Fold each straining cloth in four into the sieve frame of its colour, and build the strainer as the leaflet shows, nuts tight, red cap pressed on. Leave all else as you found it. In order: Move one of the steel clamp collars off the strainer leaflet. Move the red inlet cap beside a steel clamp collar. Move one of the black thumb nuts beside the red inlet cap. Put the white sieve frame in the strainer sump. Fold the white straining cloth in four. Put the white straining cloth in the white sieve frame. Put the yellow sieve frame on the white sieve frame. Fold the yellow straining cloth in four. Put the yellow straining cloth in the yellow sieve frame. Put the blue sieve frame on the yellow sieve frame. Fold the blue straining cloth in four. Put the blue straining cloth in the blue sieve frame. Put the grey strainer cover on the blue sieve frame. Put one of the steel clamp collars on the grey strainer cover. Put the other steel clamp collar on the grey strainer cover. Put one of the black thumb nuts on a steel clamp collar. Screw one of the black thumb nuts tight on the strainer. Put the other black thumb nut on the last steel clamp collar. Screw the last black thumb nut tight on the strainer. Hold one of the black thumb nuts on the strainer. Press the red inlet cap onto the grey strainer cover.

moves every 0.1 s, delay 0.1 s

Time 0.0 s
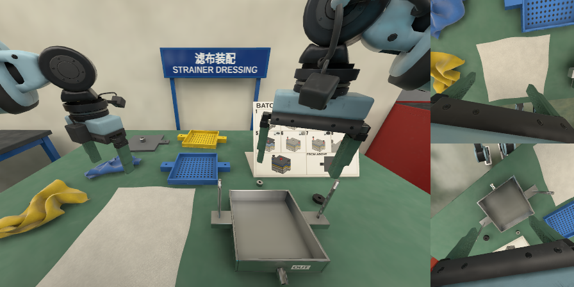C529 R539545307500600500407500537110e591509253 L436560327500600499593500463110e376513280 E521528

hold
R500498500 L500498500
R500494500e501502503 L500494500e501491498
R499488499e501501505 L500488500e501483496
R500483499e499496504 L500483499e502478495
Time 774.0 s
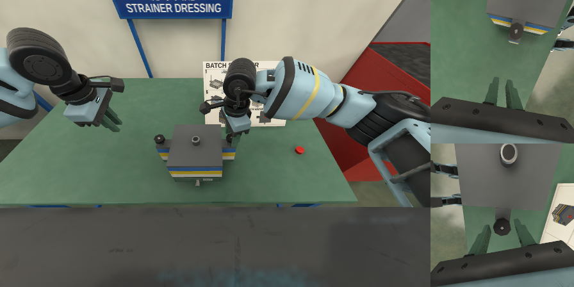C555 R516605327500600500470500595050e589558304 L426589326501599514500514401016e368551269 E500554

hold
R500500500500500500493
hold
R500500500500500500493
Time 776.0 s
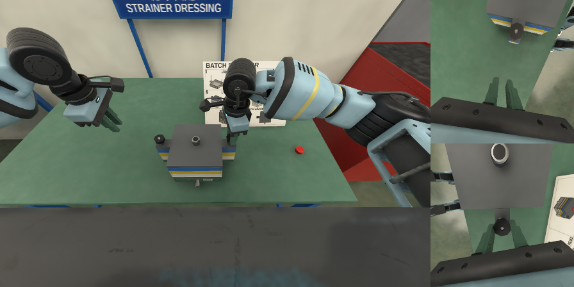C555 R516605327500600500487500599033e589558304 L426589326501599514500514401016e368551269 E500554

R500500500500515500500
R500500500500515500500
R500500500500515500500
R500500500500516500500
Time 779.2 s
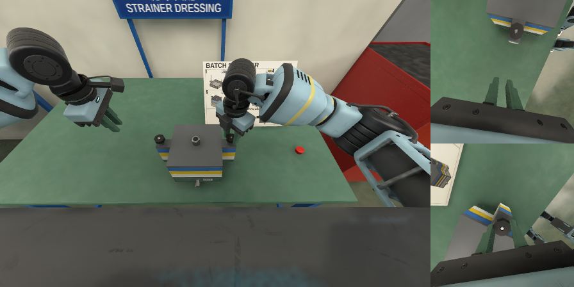C555 R516605327500600500556500417033e586567302 L426589326501599514500514401016e368551269 E500554

R500500500500531500500
R500500500500517500500
hold
hold
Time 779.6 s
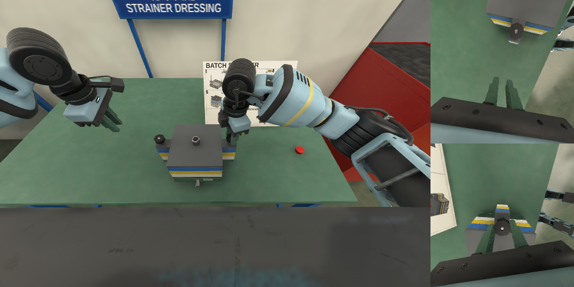C555 R516605327500600500530500405033e586568302 L426589326501599514500514401016e368551269 E500554

R500500500500500500517
hold
hold
hold
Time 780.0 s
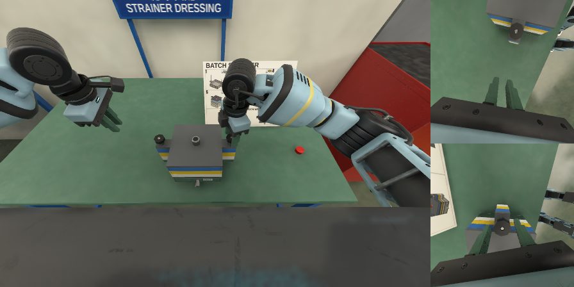C555 R516605327500600500530500405050e586568302 L426589326501599514500514401016e368551269 E500554

hold
R500500500500492500500
R500500500500473500500
R500500500500457500500
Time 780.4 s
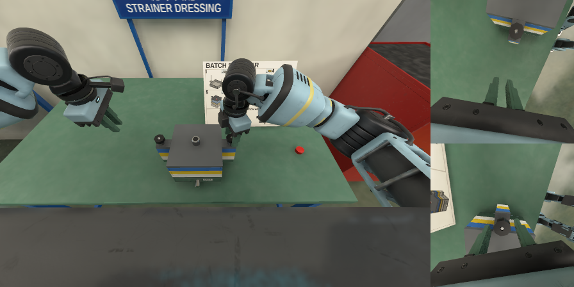C555 R516605327500600500547499412050e586568302 L426589326501599514500514401016e368551269 E500554

R500500500500451500500
R500500500500451500500
R500500500500451500500
R500500501500451500500
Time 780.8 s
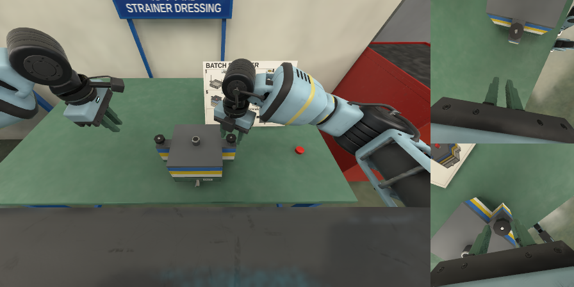C555 R516605327500600500594499466050e587565303 L426589326501599514500514401016e368551269 E500554

R501500501500450500500
R501500500500450500500
R500500499500451500500
R499499500500451501500
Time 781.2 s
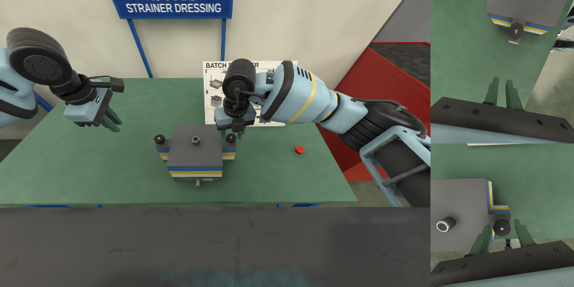C555 R516605327501600500592500539050e588562303 L426589326501599514500514401016e368551269 E500554

R500499500500450501500
R500500500501450500500
R500501500501451500500
R500500500500451500500
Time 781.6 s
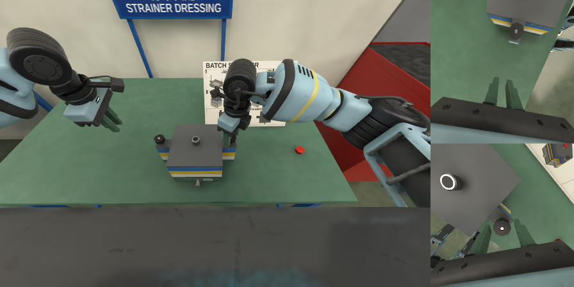C555 R516605327500600501549500587050e588561303 L426589326501599514500514401016e368551269 E500554

R500499500500450500500
R499500500500450500500
R500501500500462500500
R500500500500482500500
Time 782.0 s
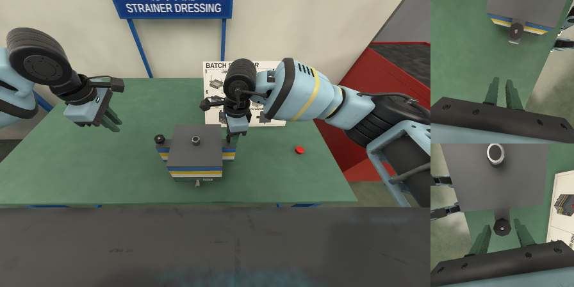C555 R516605327499600500474500597050e589559303 L426589326501599514500514401016e368551269 E500554

hold
hold
R500500500500500500500
hold
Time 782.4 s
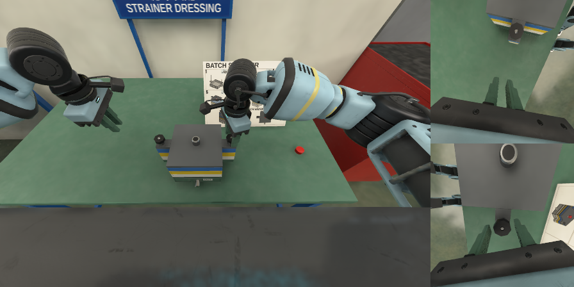C555 R516605327499600500470500595050e589559303 L426589326501599514500514401016e368551269 E500554

hold
R500500500500500500493
hold
R500500500500500500493
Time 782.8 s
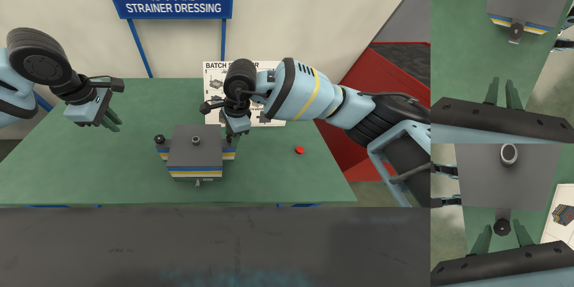C555 R516605327499600500470500595043e589559303 L426589326501599514500514401016e368551269 E500554

R500500500500500500493
R500500500500500500493
R500500500500500500493
R500500500500500500493
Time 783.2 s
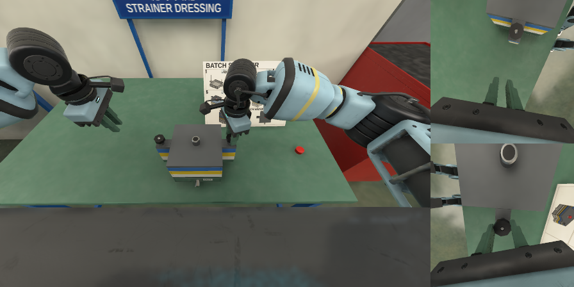C555 R516605327499600500470500595033e589559303 L426589326501599514500514401016e368551269 E500554

hold
R500500500500500500493
hold
hold
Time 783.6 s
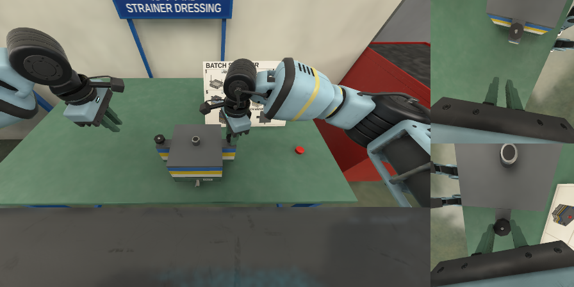C555 R516605327499600500470500595033e589559303 L426589326501599514500514401016e368551269 E500554

hold
R500500500500509500500
R500500500500525500500
R500500500500536500500
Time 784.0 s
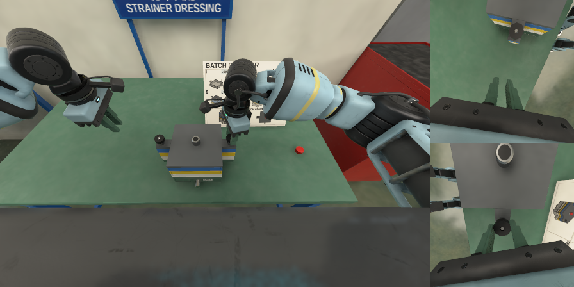C555 R516605327499600500487500599033e589559303 L426589326501599514500514401016e368551269 E500554

R500500500500539500500
R500500500500540500500
R500500500500540500500
R500500500500539500500
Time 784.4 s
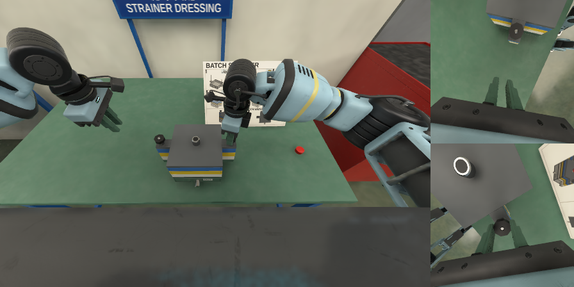C555 R516605327500600501545500589033e588561303 L426589326501599514500514401016e368551269 E500554

R500500500500539500500
R500500500500540500500
R500500500500540500500
R500500500500540500500
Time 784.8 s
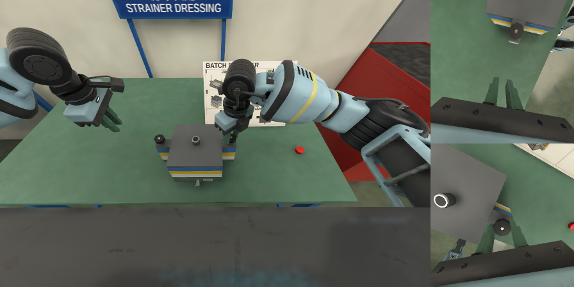C555 R516605327500600501587499549033e588563303 L426589326501599514500514401016e368551269 E500554

R500500500500540500500
R500500500500539501500
R500500500500539501500
R500500500500540500500
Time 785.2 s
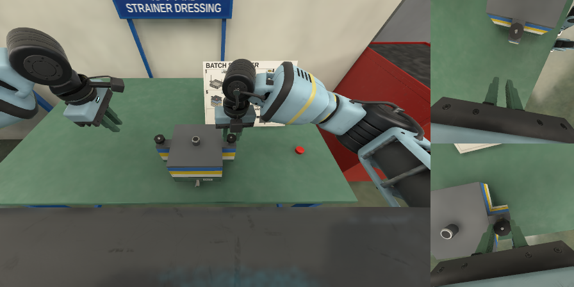C555 R516605327501600500600500491033e587565303 L426589326501599514500514401016e368551269 E500554

R500500500500540500500
R500500500500540501500
R500500500500540501500
R500500500500539500500
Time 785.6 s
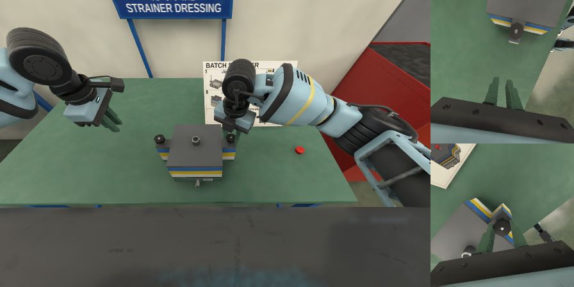C555 R516605327501600500577499436033e586567302 L426589326501599514500514401016e368551269 E500554

R500500500500539500500
R500500500500540501500
R500500500500531501500
R500500500500515500500
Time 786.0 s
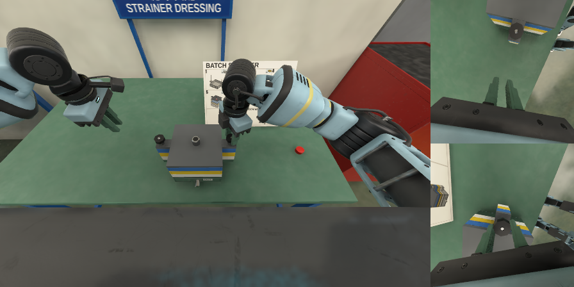C555 R516605327500600500533500406033e586569302 L426589326501599514500514401016e368551269 E500554

hold
hold
R500500500500500500517
hold
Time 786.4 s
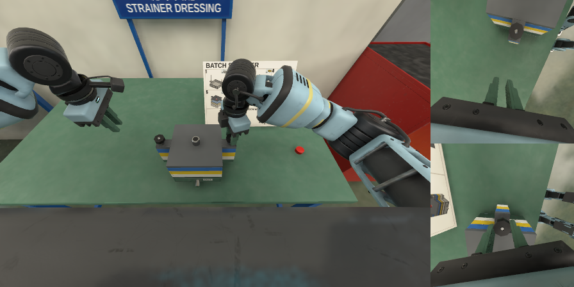C555 R516605327501600500530499404033e586570302 L426589326501599514500514401016e368551269 E500554

hold
hold
hold
hold
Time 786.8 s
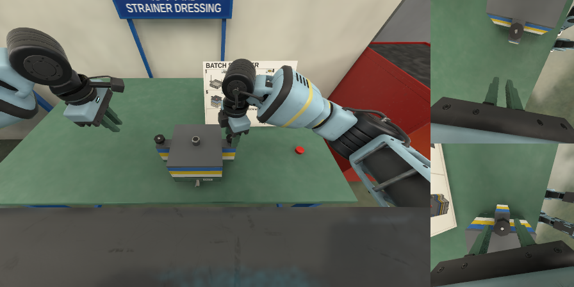C555 R516605327501600500530499404050e586570302 L426589326501599514500514401016e368551269 E500554

R500500500500489500500
R500500500500469500500
R500500500500455500500
R500500500500451500500
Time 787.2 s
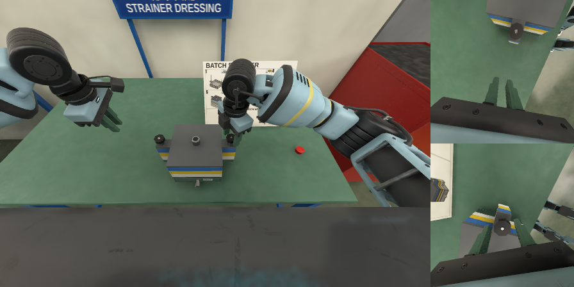C555 R516605327501600500557500418050e586569302 L426589326501599514500514401016e368551269 E500554

R500500500500451500500
R500500500500450500500
R500500500500450500500
R500500500500451500500
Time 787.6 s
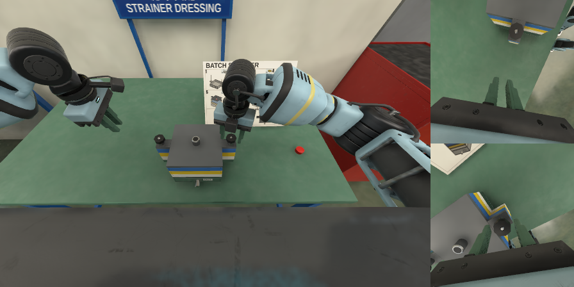C555 R516605327501600500598499478050e587566303 L426589326501599514500514401016e368551269 E500554

R500500500500451500500
R500500500500450500500
R500500500500450500500
R500500500500451500500
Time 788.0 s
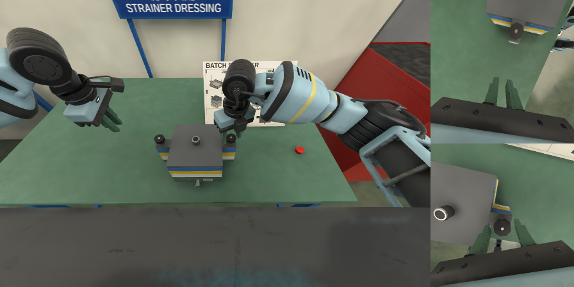C555 R516606327500600500581500558050e588562303 L426589326501599514500514401016e368551269 E500554

R500499500500451501500
R500500500500450501500
R500500500500450500500
R500500500500451500500
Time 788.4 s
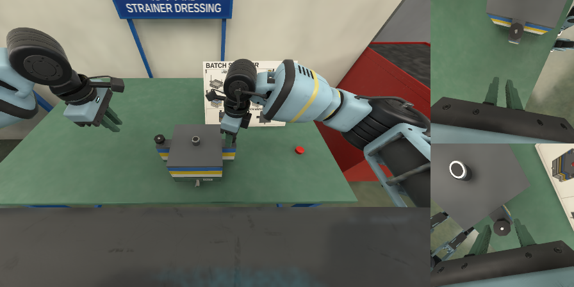C555 R516605327500600500520500598050e589561303 L426589326501599514500514401016e368551269 E500554

R500500500500451500500
R500500500500465500500
R500500500500485500500
hold
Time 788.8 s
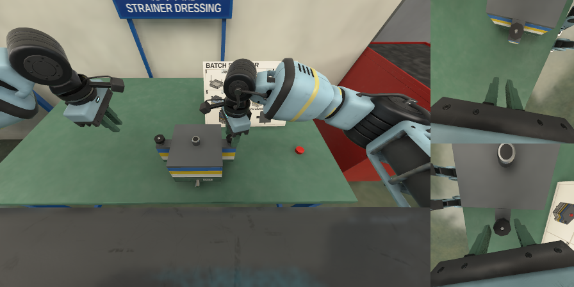C555 R516605327499600500470500595050e589559303 L426589326501599514500514401016e368551269 E500554

hold
hold
R500500500500501500493
hold
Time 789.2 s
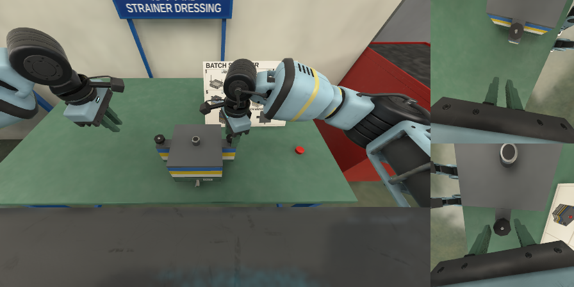C555 R516605327499600500470500596044e589559303 L426589326501599514500514401016e368551269 E500554

R500500500500500500493
hold
R500500499500500500493
hold
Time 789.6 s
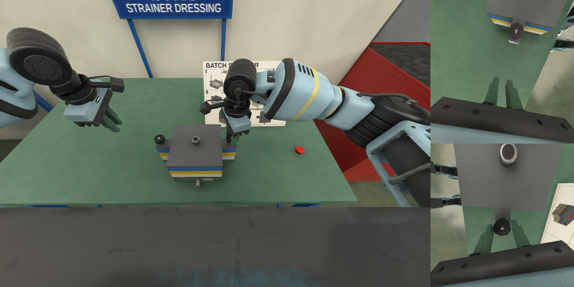C555 R516605327499600500470500596033e589559303 L426589326501599514500514401016e368551269 E500554

R500500500500500500493
hold
R500500500500500500493
hold
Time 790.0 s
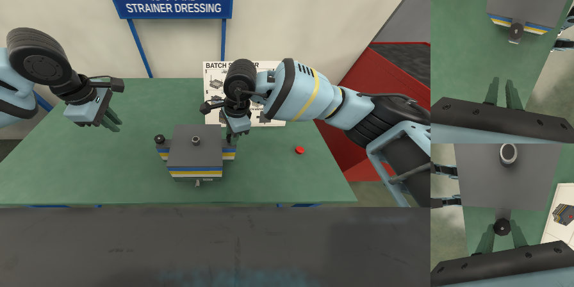C555 R516605327499600500471500596033e589559303 L426589326501599514500514401016e368551269 E500554

hold
hold
hold
hold
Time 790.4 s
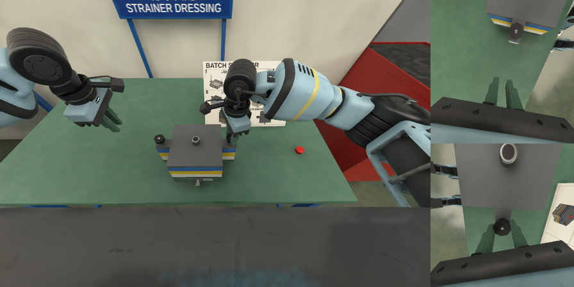C555 R516605327499600500471500596033e589559303 L426589326501599514500514401016e368551269 E500554

R500500500500505500500
R500500500500520500500
R500500500500533500500
R500500500500539500500
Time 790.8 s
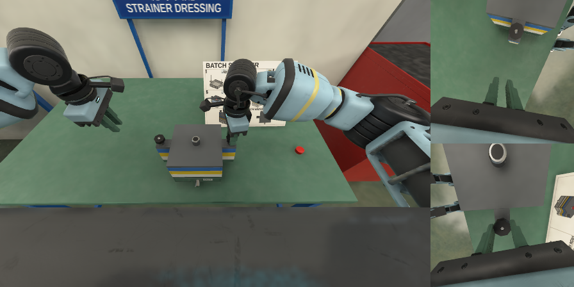C555 R516605327499600500497500600033e589560303 L426589326501599514500514401016e368551269 E500554

R500500500500540500500
R500500500500539500500
R500500500500539500500
R500500500500540500500
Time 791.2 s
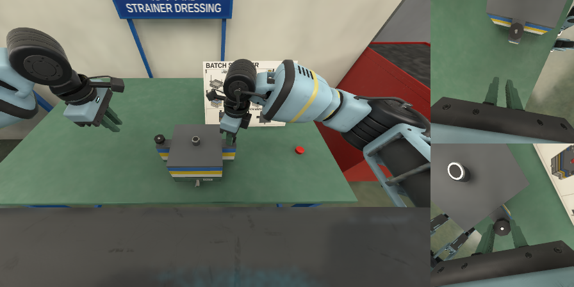C555 R516605327500600500554500584033e588562303 L426589326501599514500514401016e368551269 E500554

R500500500500540500500
R500500500500540500500
R500500500500540500500
R500500500500539500500
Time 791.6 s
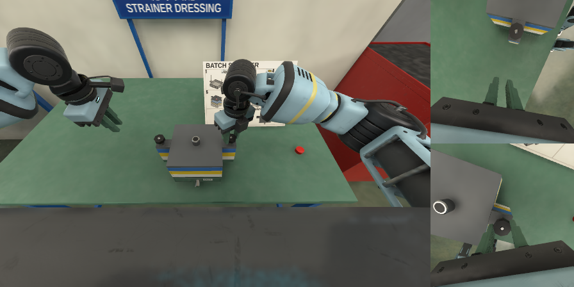C555 R516605327500600500592500539033e588564303 L426589326501599514500514401016e368551269 E500554

R500500500500539500500
R500500500500540500500
R500500500500540500500
R500500500500540500500
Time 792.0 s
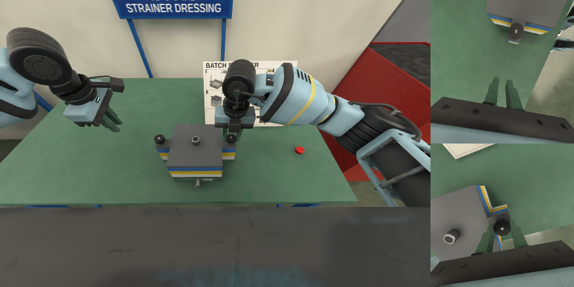C555 R516606327500600500599500488033e587565303 L426589326501599514500514401016e368551269 E500554

R500500500500539500500
R500500500500539500500
R500500500500540500500
R500500500500540500500
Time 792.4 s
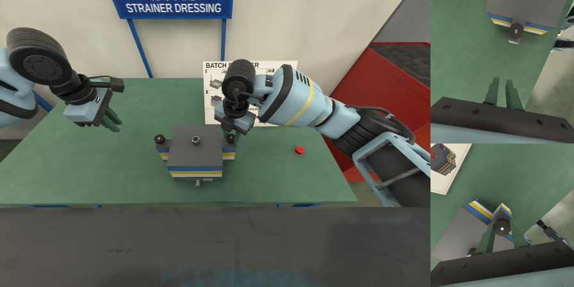C555 R516606327501600500570499429033e586568302 L426589326501599514500514401016e368551269 E500554

R500500500500540500500
R500500500500535500500
R500500500500520500500
hold
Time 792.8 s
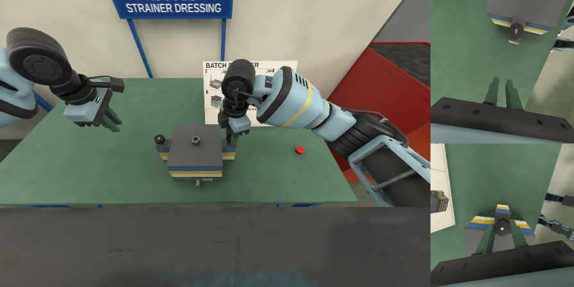C555 R516606327501600500530499405033e585570302 L426589326501599514500514401016e368551269 E500554

hold
R500500500500500500517
hold
hold
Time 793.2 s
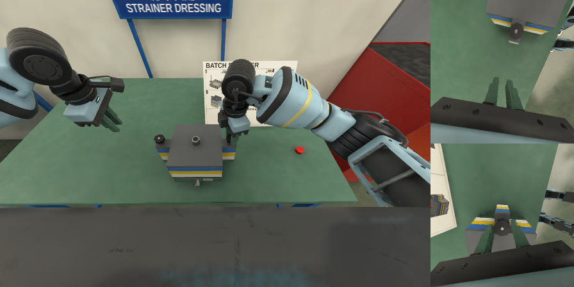C555 R516606327501600500529499404050e585570302 L426589326501599514500514401016e368551269 E500554

hold
hold
R500500500500494500500
R500500500500475500500
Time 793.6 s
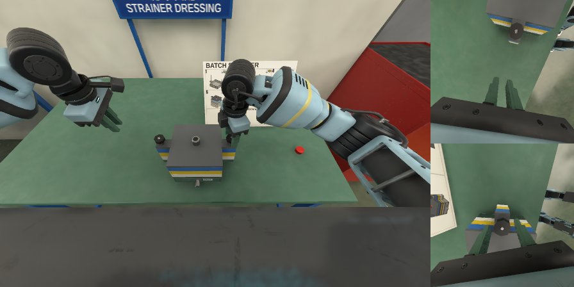C555 R516606327501600500532499405050e585570302 L426589326501599514500514401016e368551269 E500554

R500500500500458500500
R500500500500452500500
R501500500500451500500
R500500501500450500500
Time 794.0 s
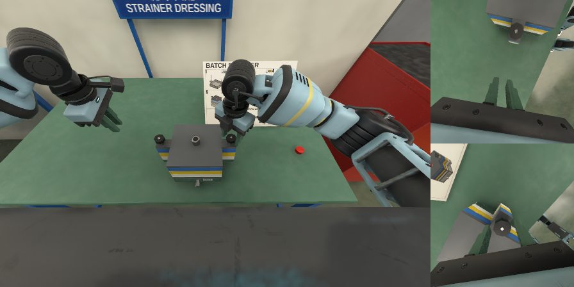C555 R516606327501600500585499447050e586567302 L426589326501599514500514401016e368551269 E500554

R500500501500450500500
R500500500500450500500
R500500499500451500500
R500500500500451500500
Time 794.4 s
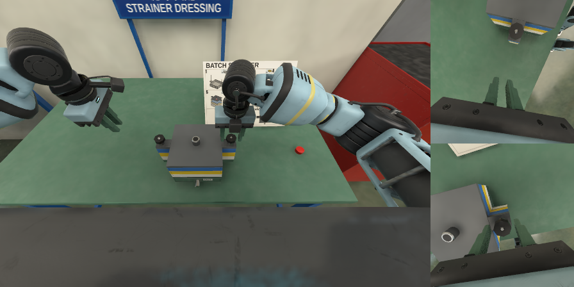C555 R516606327501600500600499510050e587565303 L426589326501599514500514401016e368551269 E500554

R500499500500450501500
R500500500500450501500
R500500500500451500500
R499500500501451500500
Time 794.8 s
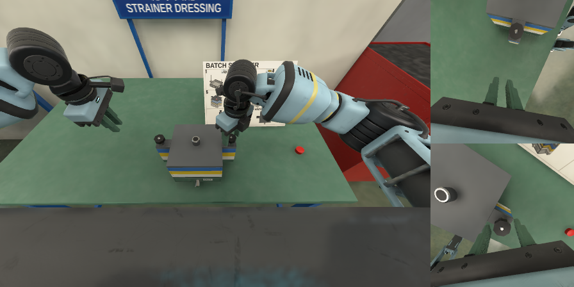C555 R516606327500600500559500580050e588562303 L426589326501599514500514401016e368551269 E500554

R499500500501450500500
R500500500500450500500
R500499500500451500500
R500500500500460500500
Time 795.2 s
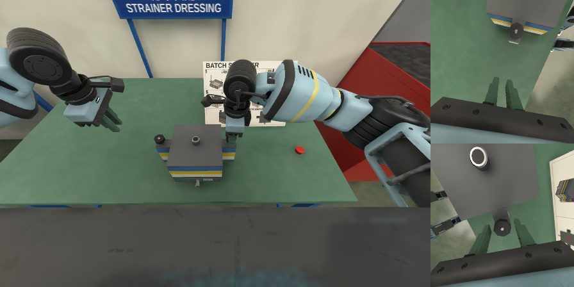C555 R516605327499600500489500599050e589560303 L426589326501599514500514401016e368551269 E500554

R500500500500479500500
hold
hold
hold
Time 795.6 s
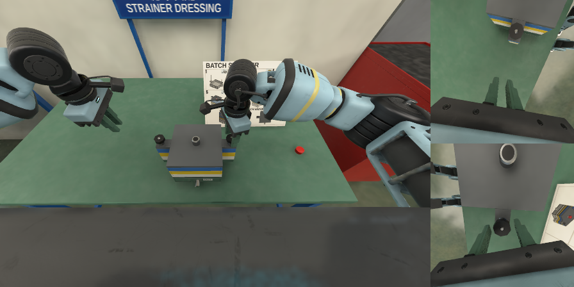C555 R516605327499600500471500596050e589560303 L426589326501599514500514401016e368551269 E500554

hold
R500500499500500500493
hold
R500500500500500500493
